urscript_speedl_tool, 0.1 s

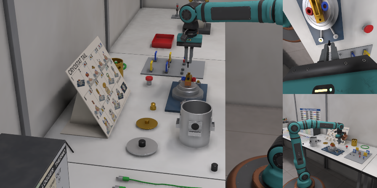R 222 688 1785, 0 100 0, -98 0 18, 9. Camera 827, 0 44 90, 100 -1 0

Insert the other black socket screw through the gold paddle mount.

speedl(in_tool([0.145, -0.023, -0.047, 0.00, 0.00, 0.00]), a=5)
rq_move(255)
